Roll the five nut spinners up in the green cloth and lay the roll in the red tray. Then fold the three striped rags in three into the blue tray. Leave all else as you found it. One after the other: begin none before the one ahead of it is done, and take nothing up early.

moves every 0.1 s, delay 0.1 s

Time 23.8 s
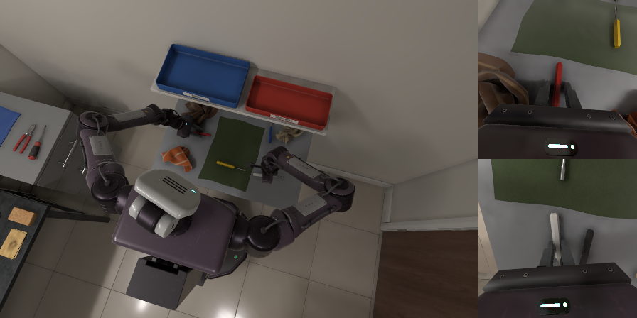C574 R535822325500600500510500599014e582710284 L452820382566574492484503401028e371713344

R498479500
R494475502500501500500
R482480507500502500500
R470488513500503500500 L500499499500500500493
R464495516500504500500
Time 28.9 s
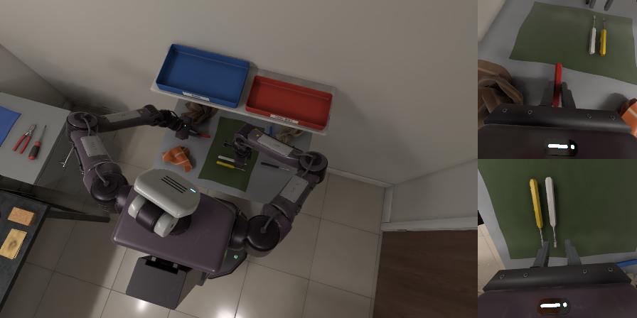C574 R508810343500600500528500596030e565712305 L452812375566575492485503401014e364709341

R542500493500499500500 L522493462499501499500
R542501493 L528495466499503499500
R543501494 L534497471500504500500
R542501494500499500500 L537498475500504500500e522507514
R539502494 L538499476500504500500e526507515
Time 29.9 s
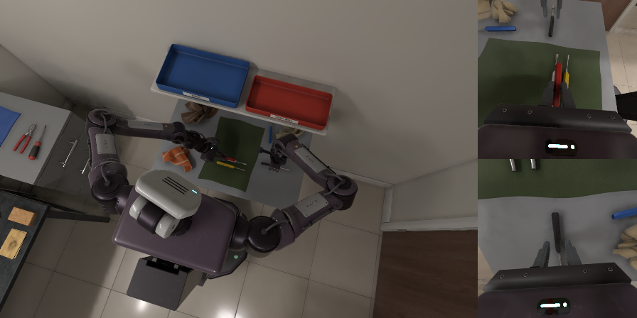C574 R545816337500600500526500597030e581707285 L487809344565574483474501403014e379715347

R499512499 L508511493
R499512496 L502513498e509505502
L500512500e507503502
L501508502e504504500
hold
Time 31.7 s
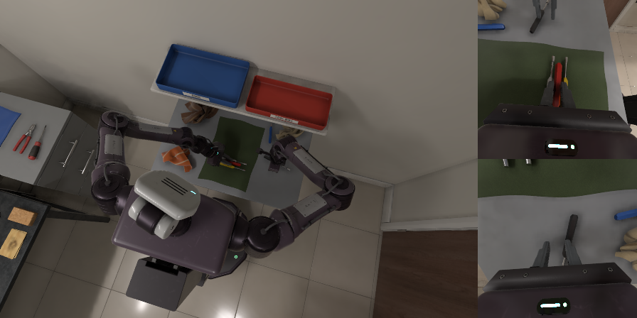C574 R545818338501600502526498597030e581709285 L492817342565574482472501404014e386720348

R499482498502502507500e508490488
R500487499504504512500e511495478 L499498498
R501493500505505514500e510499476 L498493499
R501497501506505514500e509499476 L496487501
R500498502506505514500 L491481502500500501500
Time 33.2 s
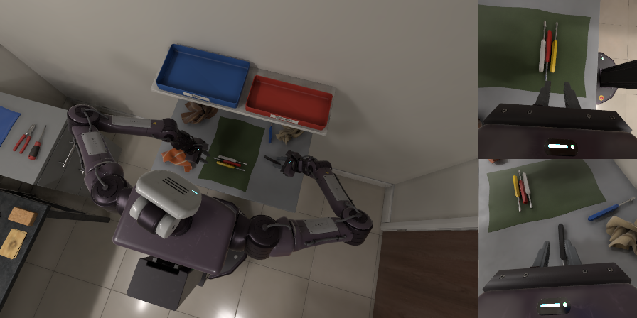C574 R547811341442575532548500588030e589709259 L462802342540591489471501404026e368702345

R498508507 L468495499502500509500e493488496
R498504503500500500500 L475495499502500508500
L483496499502501506500
R499500499 L491498499
L497499499
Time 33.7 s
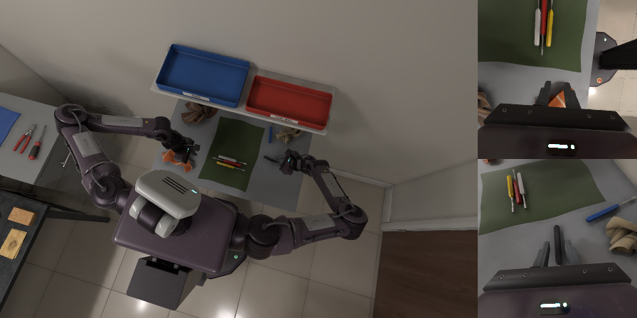C574 R546815344442574533549500587030e588711263 L447799342526596493471500404026e364697342

hold
hold
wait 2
L499500498
hold
hold
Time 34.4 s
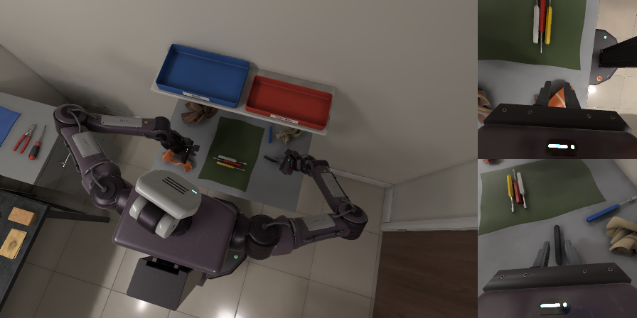C574 R546815344442574533549500587030e588711263 L446799341525597493471500404026e363697342

L499500499
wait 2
R500502499
R500506500
R499508500
R499509499
R500508499
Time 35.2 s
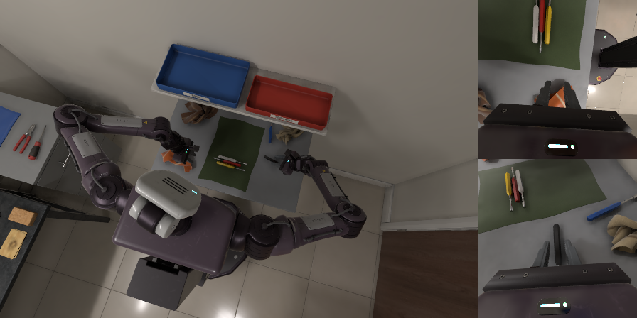C574 R546817344442574533549500587030e588713264 L446799341525597493471500404026e363697342

R499506499
R499503500
hold
R500499499
hold
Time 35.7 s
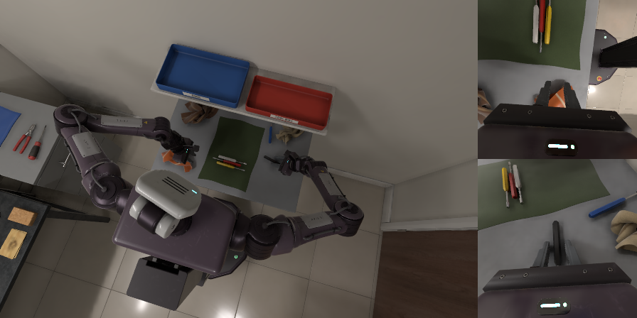C574 R546820344442574533549500587030e587714265 L446799341525597493471500404026e363697342

R500499499500500500493
hold
hold
hold
R499499499500500500493
hold
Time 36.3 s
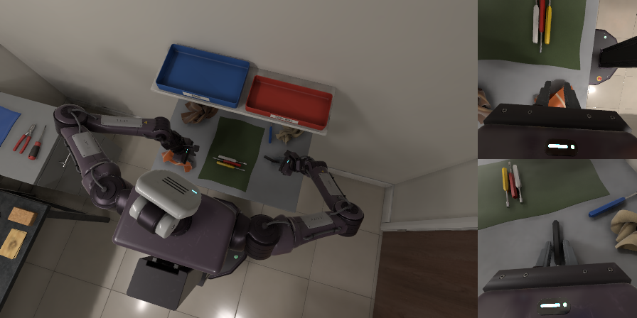C574 R546820344442574533549500587017e587714265 L446799341525597493471500404026e363697342

R499500499500500500494
hold
hold
hold
R499500499500500500495
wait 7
R499494498
R498487497
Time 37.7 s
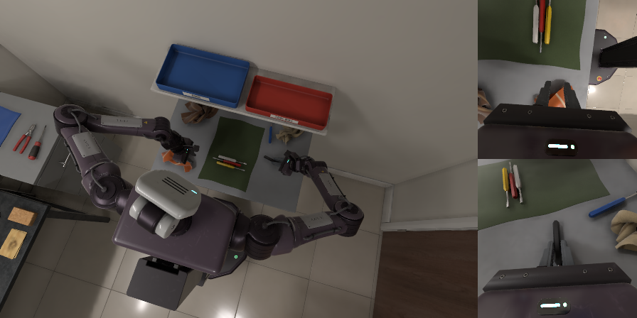C574 R546820344441574533549500587014e587714265 L446799341525597493471500404026e363697342

R497479496
R493475494e505486492
R482479494500498500500
R472486497500497500500
R465493498500496500500
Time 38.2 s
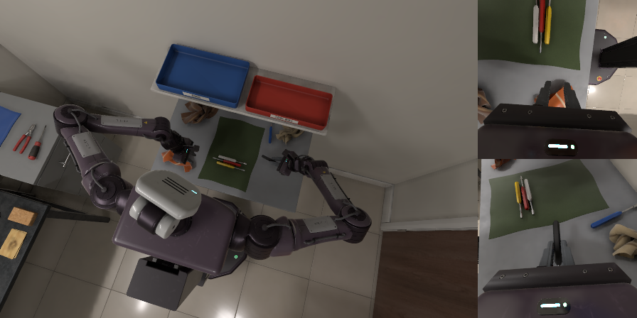C574 R541810342441574532547500588014e589709261 L446799341525597493471500404026e363697342

R463496498500496500500
R462498498500496500500
R462498498501496500500
R463498498501496500500
R463498498500496500500
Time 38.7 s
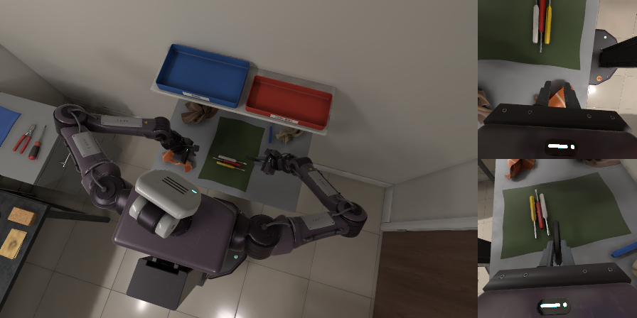C574 R521808341439574528540499591014e588711265 L446799341525597493471500404026e363697342

R463499498500496500500e493507519
R463499498500497500500e493506519
R463498498500497500500
R464498498500496500500
R464499498500496500500
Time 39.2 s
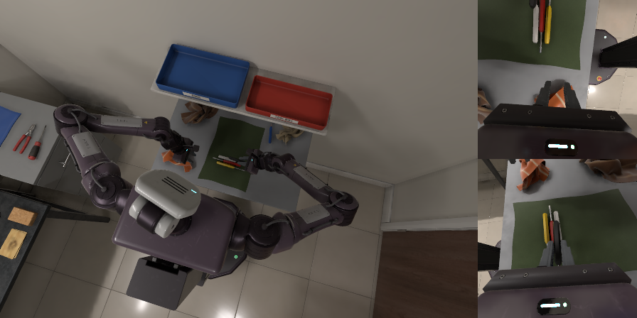C574 R501808341437574523534499594014e584715273 L446799341525597493471500404026e363697342

R467501498500496500500
R475506499
R485511499500499500500
R493513499
R499513499
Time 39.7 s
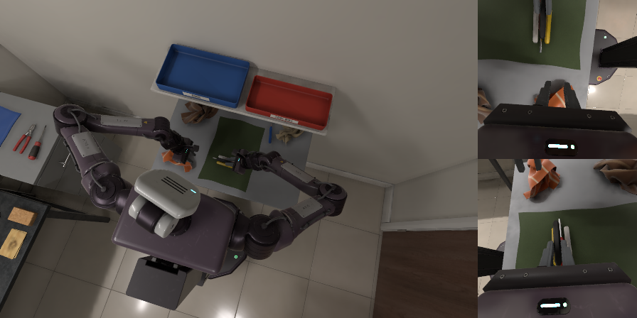C574 R487811340436574520529500596014e579721281 L446799342525597493471500404026e363697342

R500511499
R500509499
R500505498
hold
hold
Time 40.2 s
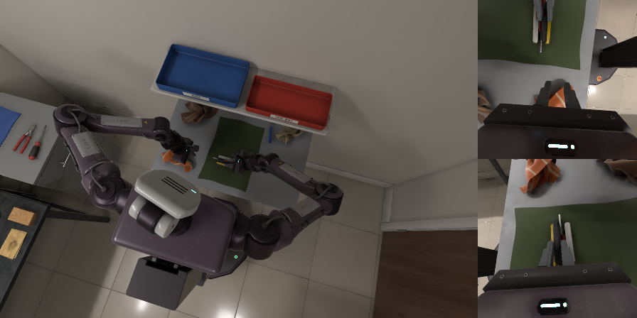C574 R487816340436574520529500596014e577724282 L446799341525597493471500404026e363697342

hold
hold
R500500500500500500512
hold
R500499499
hold
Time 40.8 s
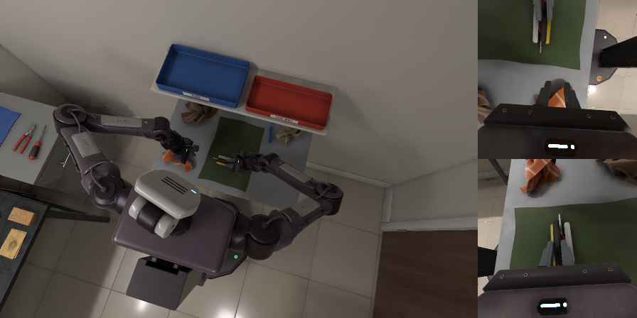C574 R487816341436574520529500596014e577724282 L446799341525597493471500404026e363697342

hold
hold
hold
hold
hold
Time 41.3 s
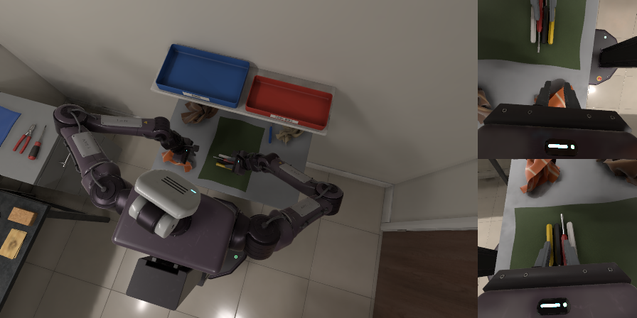C574 R487816340436574520529500596026e577724282 L446799341525597493471500404026e363697342

hold
hold
R501495499
R502488498e504492500
R505481499501501500500e507488497
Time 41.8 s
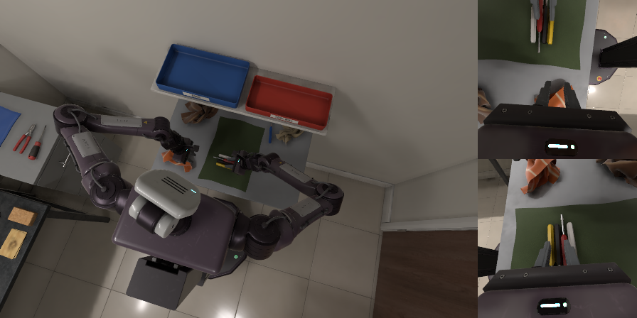C574 R487815340436574520529500596026e577723282 L446799341525597493471500404026e363697342

R508476499500502500500
R513479503500507500500
R518487507500513500500
R520494509500517500500
R520498511500518500500
